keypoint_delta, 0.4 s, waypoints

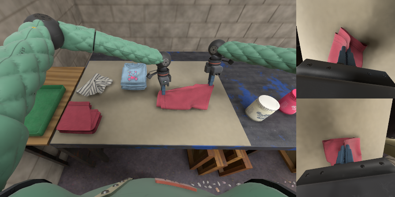R 385 578 569, 8 94 -33, 6 -34 -94, 3. L 93 617 529, 8 96 -28, -10 28 95, 3. Base. Head 0 52. Camera 1525, 0 79 61, 100 0 0

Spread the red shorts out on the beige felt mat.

R501470427497506529496509519 L501481446497504537495509526 B500500500
